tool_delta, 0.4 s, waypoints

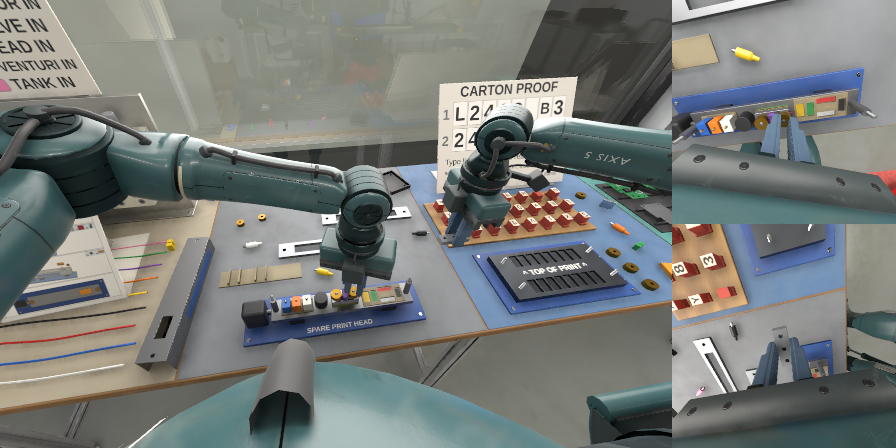R 231 375 345, 0 100 0, 15 0 -99, 17. L 33 417 257, -1 100 0, 97 1 -23, 11. Base. Head -8 45. Camera 1301, 0 71 71, 100 0 0

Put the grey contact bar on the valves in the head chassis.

R500500500500500500483 L500500501500500391500 B500500500
